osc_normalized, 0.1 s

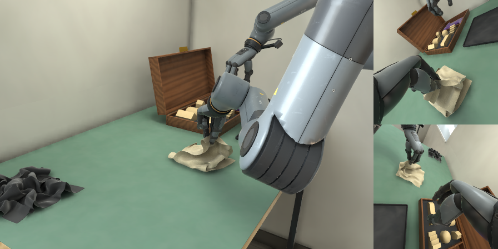R 471 -335 965, 0 -1 -100, 54 84 -1, 40, tips 17 19 124, 26 75 125, 6 75 125, -13 40 67. L 425 -48 865, 10 -10 -99, -74 65 -14, 0, tips 16 -41 124, 24 -52 125, 6 -47 125, -14 -43 56. Base. Camera 42 745 1224, 48 -81 -34, -85 -52 4

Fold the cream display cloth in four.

[0.000, 0.000, 0.000, 0.000, 0.000, 0.000, 0.17, 0.000, 0.000, 0.000, 0.000, 0.000, 0.000, 0.000, 0.000, 0.000, 0.000, 0.000, 0.000, 0.018, -0.030, 0.003, 0.032, 0.014, -0.056, 1.00, 0.000, 0.000, 0.000, 0.000, 0.000, 0.000, 0.000, 0.000, 0.000, 0.000, 0.000, 0.000, 0.000, 0.000, 0.000]
